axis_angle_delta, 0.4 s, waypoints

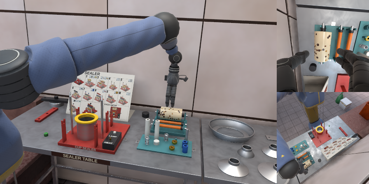R 923 -609 152, -2 1 -100, -100 0 2, 86, tips 0 -55 177, 15 53 178, -15 53 178. Base. Camera -452 -701 659, 93 20 -32, 22 -97 4

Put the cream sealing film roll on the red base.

position: 0.5 -0.4 -0.8; rotation: -0.49 -0.87 0.07 0.8; gripper: 8.6; thumb: 0.0 0.0 0.0; index: 0.0 0.0 0.0; middle: 0.0 0.0 0.0
base: 0.0 0.0 0.0
